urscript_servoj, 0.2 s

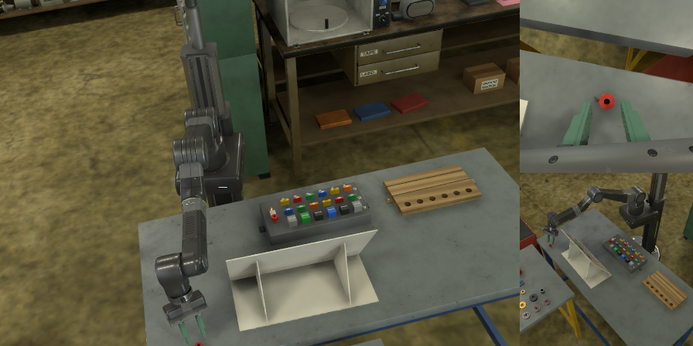R joints -5 74 25 10 62 -28, 885 39 49, 33 18 -93, 49 -87 1, 36. Torso joints 501. Base. Camera 1804 364 1406, -76 -7 -64, -2 100 -9
servoj([-0.0842, 1.2863, 0.4281, 0.1741, 1.0781, -0.4897])
rq_move(173)
set_torso([0.501])
set_base([0.000, 0.000, 0.0000])

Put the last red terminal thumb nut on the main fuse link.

servoj([-0.0870, 1.3159, 0.4079, 0.1741, 1.0662, -0.4889])
set_base([0.000, 0.000, 0.0001])
